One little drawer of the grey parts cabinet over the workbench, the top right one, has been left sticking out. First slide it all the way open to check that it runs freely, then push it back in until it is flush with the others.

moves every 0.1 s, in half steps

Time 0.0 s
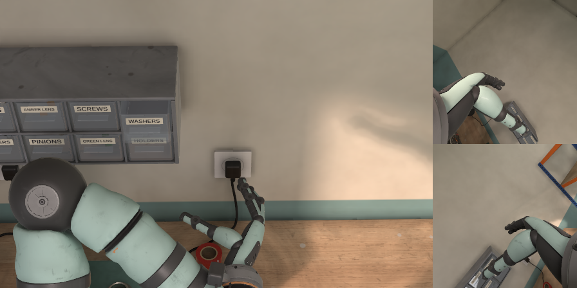C543 R495689422440491579580499561081t513490603i518589604m503590605e446659398 L349668334561484577578497437081t513510603i518411604m503411605e320694219

R500498500 L500498500
R498498507502500493500t500506501i500494501m500494500
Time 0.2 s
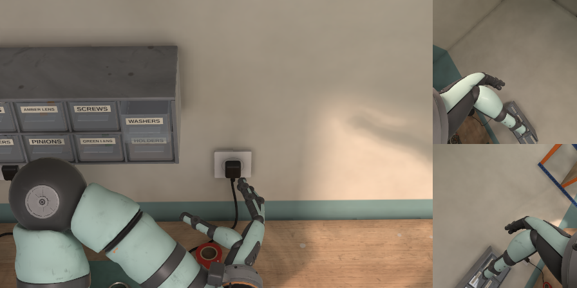C543 R495689423440491579580499561081t513490603i518589604m503589605e446659398 L349668334561484577578497437081t513510603i518411604m503411605e320694219

R495496516503500484500t500511501i500489501m500488500e492498496
R488494529506498473500t500511501i500488501m500488500e487494492
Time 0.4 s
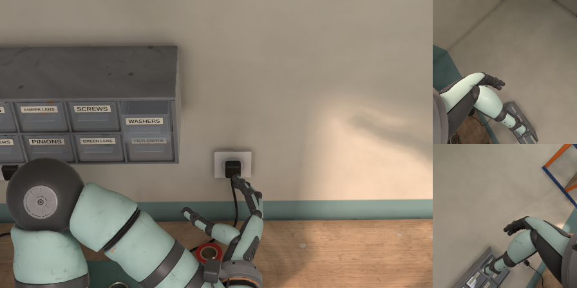C543 R494689425439495579579492561071t513497605i518580606m503581605e445659398 L349668334561484577578497437081t513510603i518411604m503411605e320694219

R483494539509498463500t500512500i500489500m500488500e484494490
R479496547511500456500t500511500i500489500m500488500e484494488
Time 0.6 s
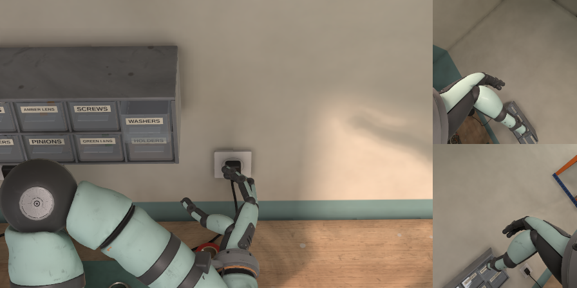C543 R492689430438501578576477561058t513504605i518574606m503575605e443658397 L349668334561484577578497437081t513510603i518411604m503411605e320694219

R477498552512500454500t500512500i500489500m500488500e489490485
R475500554514500453500t500512500i500489500m500488500e489496491
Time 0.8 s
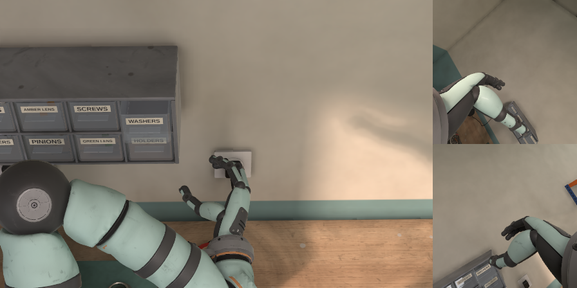C543 R490689434438507578572465560047t513509605i518569606m503569605e442657395 L349668334561484577578497437081t513510603i518411604m503411605e320694219

R474504555516502453500t500511500m500493500e485510507
R470508556516502453500t501509499i500494499m500497499
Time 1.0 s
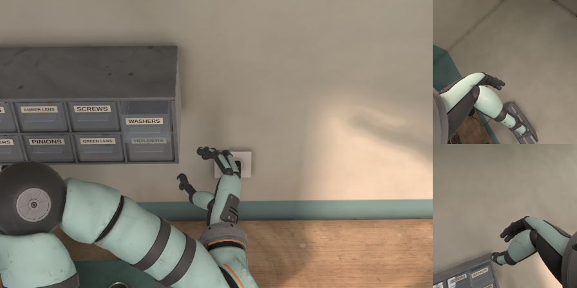C543 R486691442441514580562445556032t513517605i518562606m503562605e440658396 L349668334561484577578497437081t513510603i518411604m503411605e320694219

R468510557519504454500t500499500i500497500m500498500
R466514557519506456500t500501500i500498500m500497500
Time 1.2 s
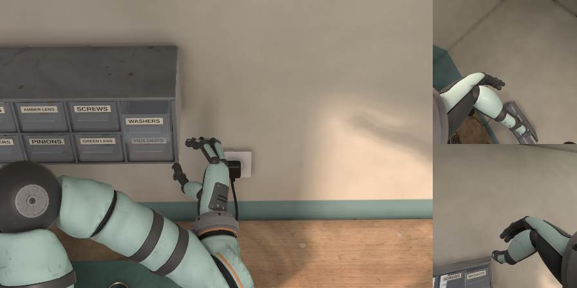C543 R482692448445518582552431550030t513518604i518560605m504561605e438661398 L349668334561484577578497437081t513510603i518411604m503411605e320694219

R464518558519506456500t501511497i500492498m500496499
R462524557520508458500t500502500i500499500m500498500
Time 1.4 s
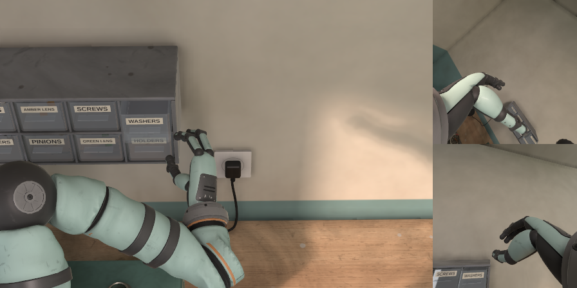C543 R478695455451521585541420543022t513523603i518556604m504559605e435664401 L349668334561484577578497437081t513510603i518411604m503411605e320694219

R460530557523510459500t500509498i500494499m500497499
R459536555523512459500t499495501i500503501m500500501
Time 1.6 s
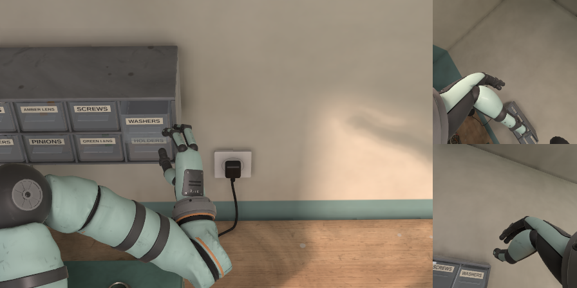C543 R474699462458520588529411534019t513525603i518555605m504558605e432668405 L349668334561484577578497438081t513510603i518411604m503411605e320694219

R458544553523516461500
R459552549522520465500
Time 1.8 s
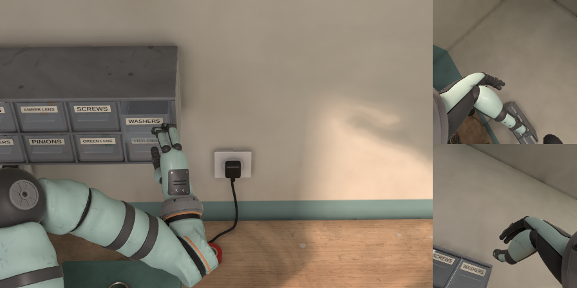C543 R469704468466517593518405524025t513521604i518558605m504559605e429674409 L349668334561484577578497438081t513510603i518411604m503411605e320694219

R462560544521524468500t500498501
R467562536518524471500
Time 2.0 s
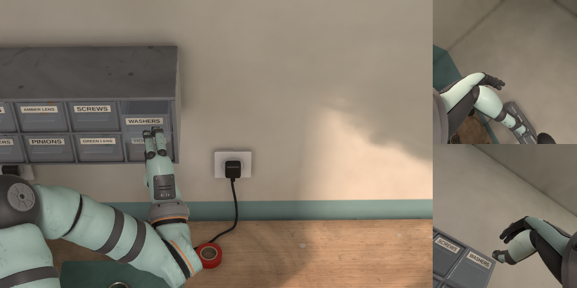C543 R465711473477513596508401515026t512520604i518558605m504559605e425681412 L349668335561484577578497437081t513510603i518411604m503411605e320694219

R476556524513522477500
R483542514508518485500
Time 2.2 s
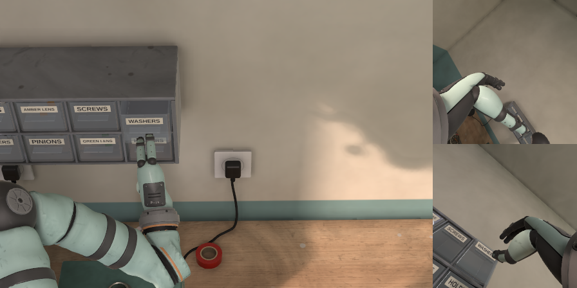C543 R463717476486510599501401510026t513520605i518558605m504559605e422687414 L349668335561484577578497437081t513510603i518411604m503411605e320694219

R491526505506512492500
R498512501503506497500
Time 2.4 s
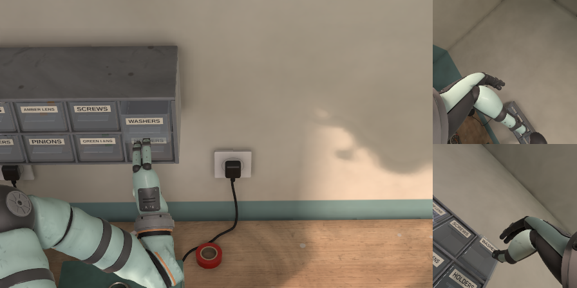C543 R462720476490508599499400508026t513520605i518558605m504559605e421690415 L349668335561484577578497437081t513510603i518411604m503411605e320694219

hold
R501498497
hold
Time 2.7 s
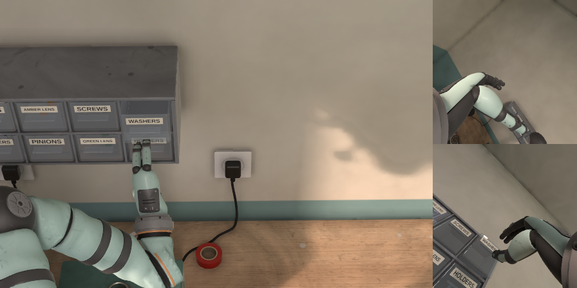C543 R462720476490508599499400508026t513520605i518558605m504559605e421690415 L349668334561484577578497437081t513510603i518411604m503411605e320694219

hold
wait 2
R503494497
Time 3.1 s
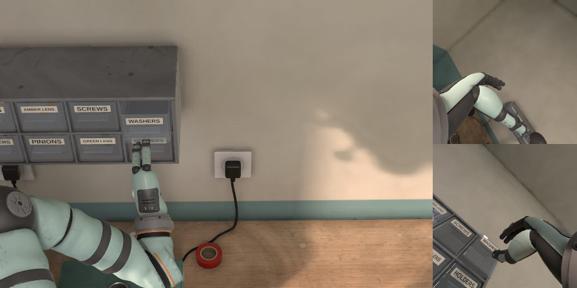C543 R462720476490508599499400508026t513520605i518558605m504559605e421690415 L349668335561484577578497437081t513510603i518411604m503411605e320694219

hold
hold
hold
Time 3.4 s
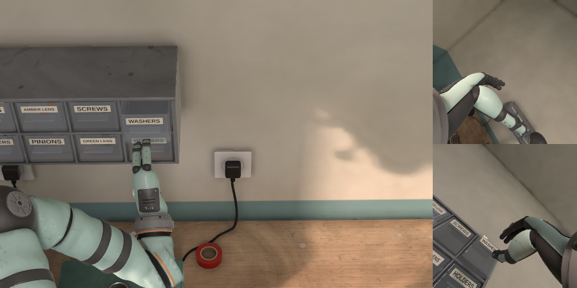C543 R462720476490508599499400508026t513520605i518558605m504559605e421690415 L349668334561484577578497437081t513510603i518411604m503411605e320694219

R502496514t500506500i500495500m500495500
R504496530
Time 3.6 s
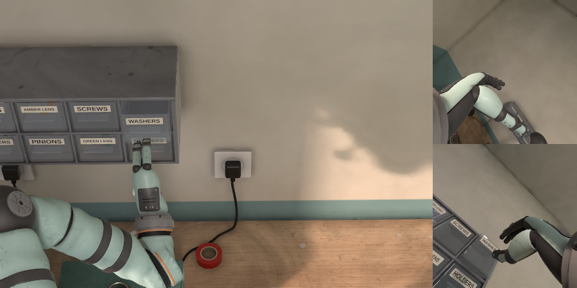C543 R463720477490508599499400508024t513521605i518558605m504558606e422689416 L349668334561484577578497437081t513510603i518411604m503411605e320694219

R503498541t500506500i500495500m500494500
R503498547t500506500i500495500m500494500
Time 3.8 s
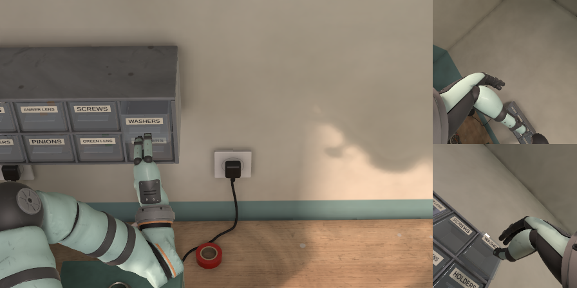C543 R463720482490508599499400508016t513525605i518554605m504554606e425688416 L349668334561484577578497437081t513510603i518411604m503411605e320694219

R503498541t500505500i500495500m500494500
R501496529t500506500i500495500m500494500
